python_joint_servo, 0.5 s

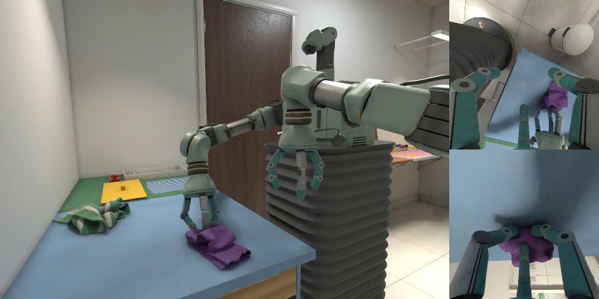R joints 73 16 -83 86 -126 82 85, 531 49 821, 7 37 -93, -77 61 18, 27, tips 0 -21 146, 20 11 146, -18 11 146. L joints 77 46 -64 138 -136 137 94, 341 198 951, 0 0 -100, 57 82 0, 90, tips 0 53 146, 46 -26 146, -46 -27 146. Torso joints 325. Base. Camera 734 607 1104, -44 -89 -11, -90 44 -2
right.servo_j([1.268, 0.278, -1.445, 1.504, -2.205, 1.435, 1.478])
right.gripper.move(0.027)
right.move_thumb(0.000, -0.021, 0.146)
right.move_index(0.020, 0.011, 0.146)
right.move_middle(-0.018, 0.011, 0.146)
left.servo_j([1.350, 0.807, -1.122, 2.405, -2.370, 2.395, 1.632])
left.gripper.move(0.090)
left.move_thumb(0.000, 0.053, 0.146)
left.move_index(0.046, -0.026, 0.146)
left.move_middle(-0.046, -0.027, 0.146)
torso.move(0.325)
base.move(0.000, 0.000, 0.000)

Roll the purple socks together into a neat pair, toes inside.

right.servo_j([1.270, 0.288, -1.445, 1.516, -2.204, 1.438, 1.478])
right.gripper.move(0.011)
right.move_thumb(0.000, -0.014, 0.146)
right.move_index(0.011, 0.006, 0.146)
right.move_middle(-0.012, 0.007, 0.146)
left.servo_j([1.350, 0.807, -1.122, 2.404, -2.371, 2.395, 1.632])
left.move_index(0.046, -0.027, 0.146)
